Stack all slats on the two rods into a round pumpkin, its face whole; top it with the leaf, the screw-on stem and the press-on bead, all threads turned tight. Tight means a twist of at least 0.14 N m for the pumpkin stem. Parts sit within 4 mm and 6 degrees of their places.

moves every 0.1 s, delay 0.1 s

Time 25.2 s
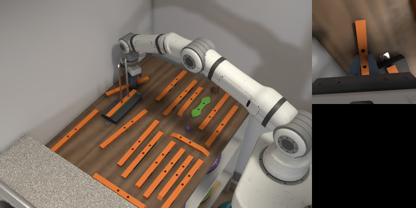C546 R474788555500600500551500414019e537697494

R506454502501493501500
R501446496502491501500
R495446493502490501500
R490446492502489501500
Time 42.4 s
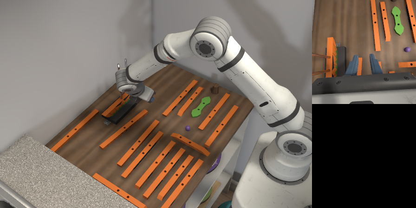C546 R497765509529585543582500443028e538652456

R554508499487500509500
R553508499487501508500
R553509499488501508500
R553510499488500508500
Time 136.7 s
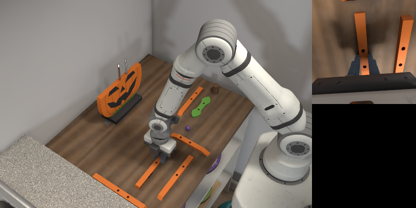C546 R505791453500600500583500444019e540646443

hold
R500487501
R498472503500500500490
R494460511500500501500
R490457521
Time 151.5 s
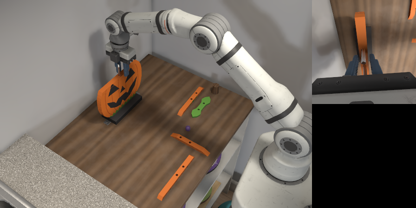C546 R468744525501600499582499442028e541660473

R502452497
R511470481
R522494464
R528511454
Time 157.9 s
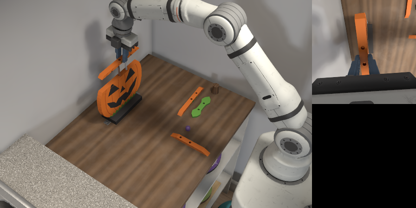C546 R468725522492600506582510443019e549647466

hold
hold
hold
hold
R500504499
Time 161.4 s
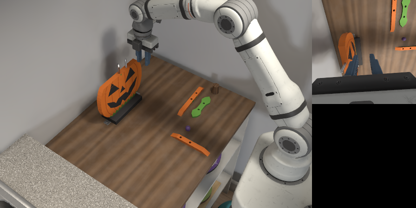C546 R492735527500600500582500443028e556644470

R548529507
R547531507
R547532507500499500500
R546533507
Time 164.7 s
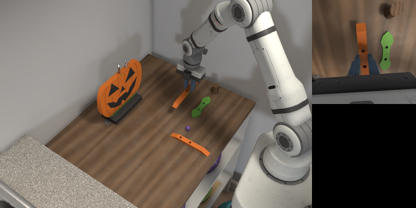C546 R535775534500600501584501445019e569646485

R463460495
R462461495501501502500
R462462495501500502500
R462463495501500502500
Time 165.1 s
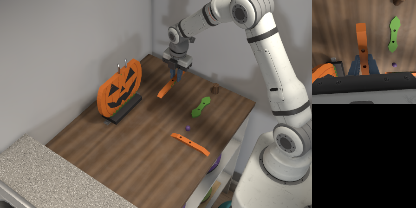C546 R520758532497600502583504444019e567641476

R461463495
R460464495501501502500
R460465495
R460466494501501502500
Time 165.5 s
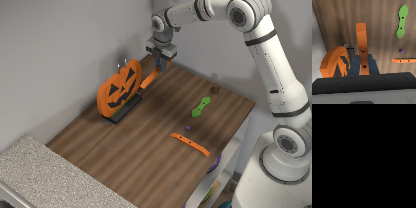C546 R505745530495600504583506444019e564639471

R458467494501500502500
R457468494501500502500
R457470494
R458474494501501502500
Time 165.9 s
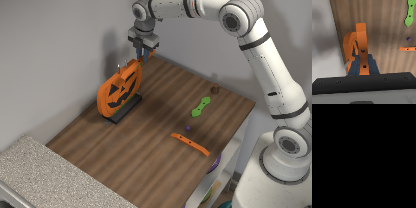C546 R486729527493600505582509443019e559641468

R460482495
R466491496
R477502497
R487510498
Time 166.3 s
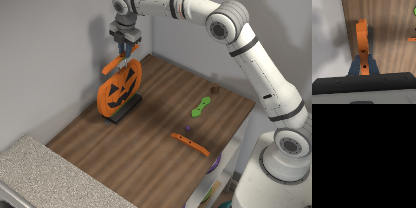C546 R470723525492599506581510443019e551647468

R496508499
hold
hold
hold
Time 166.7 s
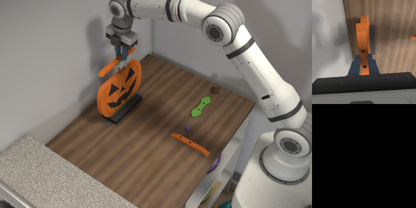C546 R468725524491599506581510443019e548649468

R500500500
R500503500
R500507500
R500510500
R500511500
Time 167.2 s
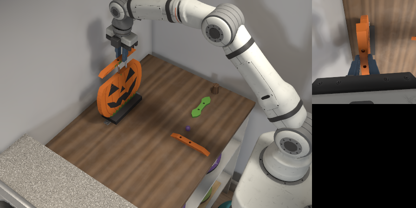C546 R468727524491599506581511443019e548650468

R501510500
R502508499
R502506499
R501505499
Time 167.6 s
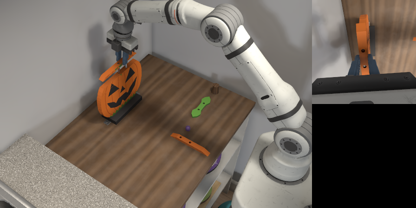C546 R468731525491599506581511443019e547650469

R501508499498500496500
R501511500494499492500
R500514500494499491500
R500515500496500495500
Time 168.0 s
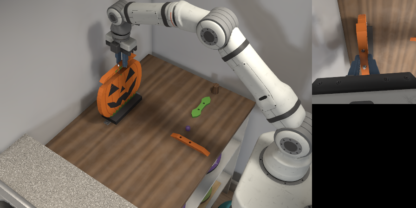C546 R468735525498600501582502443019e545654471

R500511500
R500510500
R500506500500500500510
R500503500500500500509
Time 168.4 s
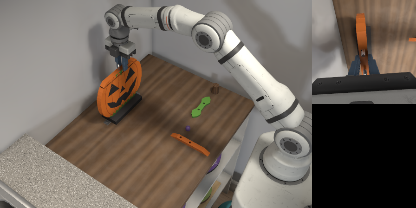C546 R468740525501600499582499443019e542659473

hold
hold
R500499500
hold
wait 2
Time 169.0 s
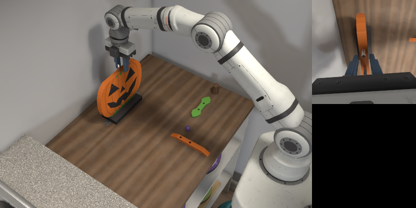C546 R468740525501600499582499443028e542659473

R500485500
R501471499
R508465493500502500500
R517473486500504500500
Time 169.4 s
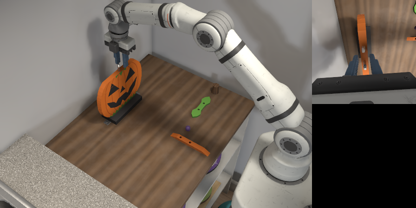C546 R469732524500600500582499443028e543657472

R527492478500511500500
R535512472500520500500
R538525469500527500500
R538528469500529500500
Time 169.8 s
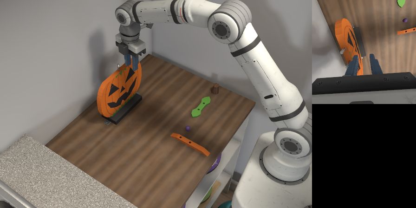C546 R480732515500600500568500427028e551645466

R537529469500530500500
R537530470500531499500
R537531470500531499500
R536532470500531500500
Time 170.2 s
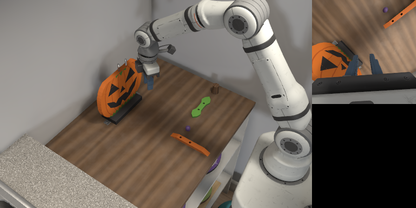C546 R496744502500600500530500405028e560636459

R535532471500531500500
R535532471500531500500
R535533472500531499500
R535534472499531499500
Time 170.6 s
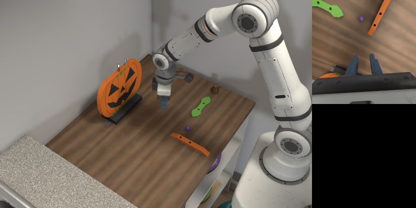C546 R511758490500600501486500401028e565632455

R533535473499529500500
R531535475500526500500
R526532478500519500500
R521528483500511500500
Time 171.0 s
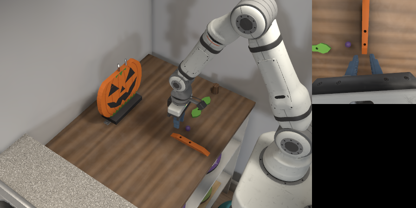C546 R525773480500600500448500414028e564632455

R514523488500505500500
R509518493
R504510497
R502503499
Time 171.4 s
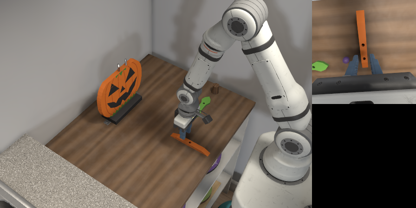C546 R530782475500600500442500418028e559636457

hold
hold
R500510500
R500519500
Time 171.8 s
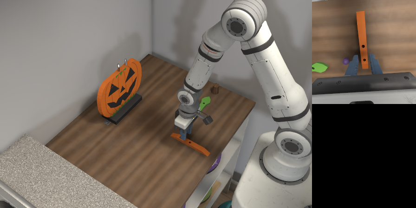C546 R530782475500600500443500418028e558636457

R500521500
R499515500
R500509500
R500505500500500500485
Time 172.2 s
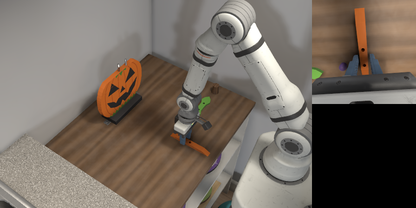C546 R530790475500600500443500418028e553641461

hold
hold
R501500500
hold
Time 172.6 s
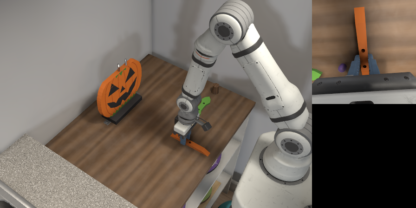C546 R530791475500600500443500418019e552642461

hold
hold
R498487501500501500490
R495474504500502500500
R487464510500507500500
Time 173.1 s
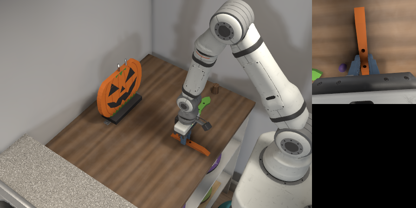C546 R530789475500600500442500418019e553641461

R479462517499513500500
R472461522499520501500
R470462524499525502500
R469464525499528502500
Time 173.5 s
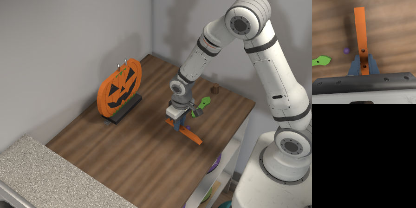C546 R522774481499600499429499430019e561634456

R469465526499529501500
R468466526499528501500
R468466526500528502500
R468467527500528503500
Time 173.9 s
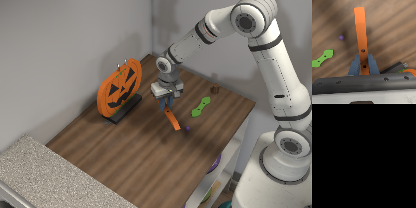C546 R509759492497600498407497464019e564633456

R467467527500529502500
R467468527500529502500
R466469527501528502500
R466469528501528502500
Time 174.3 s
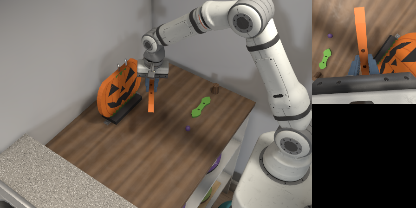C546 R495745503494600500400494505019e562635458

R466469529501528502500
R467471529501526502500
R468474527501523502500
R471479524501516501500
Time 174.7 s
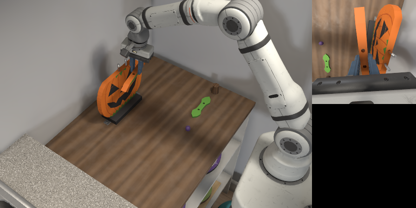C546 R481732515492600504410491543019e556640462

R475484521501509501500
R481492516
R487499511500501501500
R493502505
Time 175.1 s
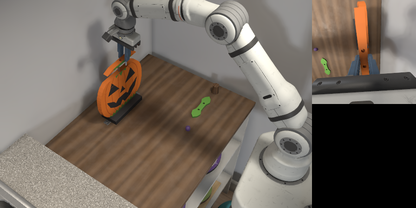C546 R470725523492599506418490557019e550647467

hold
hold
hold
R501504501
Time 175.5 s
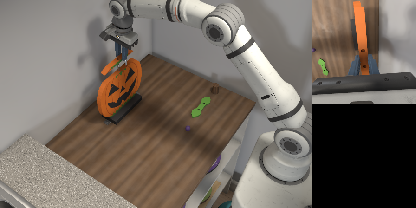C546 R468726525491599506419489557019e548649468

R501509501
R501512500
R500511500
R501509499
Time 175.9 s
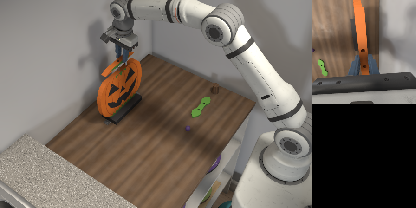C546 R469729525491599506418489557019e548650469

R502507499
R501506499
R501506499499500498500
R501509500497500494500
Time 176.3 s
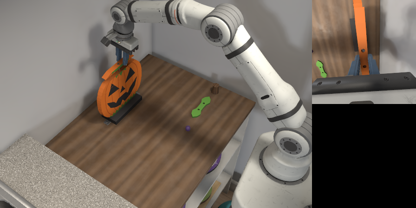C546 R469731525491599506419489557019e548650469

R500512500494500491500
R500512500495500493500
R500508500498500498510
R500503500500500500509
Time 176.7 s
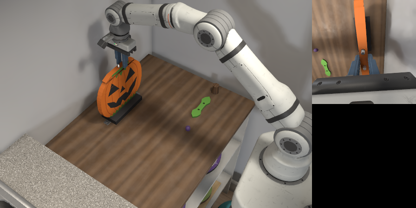C546 R468736525500600500418500558019e543657472

R500501500
hold
hold
hold
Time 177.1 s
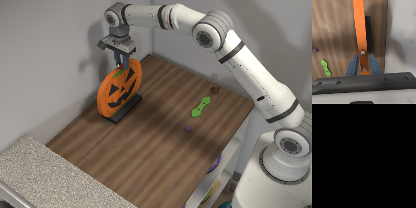C546 R468737525500600500418500558028e542658472

hold
R500485500
R503471500
R516471499
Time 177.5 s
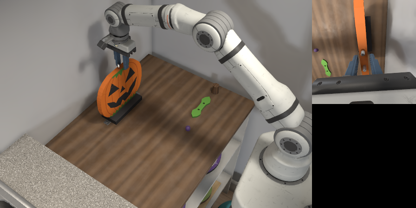C546 R468735525500600500418500558028e543657472

R532484498500500500504
R544501498
R550514497
R551522497
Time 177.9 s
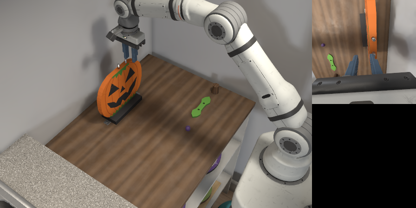C546 R480728525500600500418500558029e551647469

R550525496
R550526496
R549527497500499500500
R548528497
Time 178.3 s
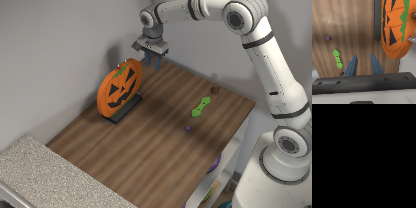C546 R501738523500600500418500558032e563638467

R548530497
R547531497
R546532498
R545533498
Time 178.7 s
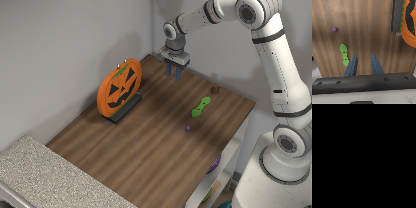C546 R518749523500600500418499557032e570635468

R543535497
R541537497
R538537498
R531535498
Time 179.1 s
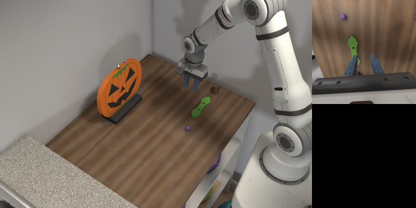C546 R537764522500600500418499557032e574636473

R523532498
R514527499
R507520500
R503511500
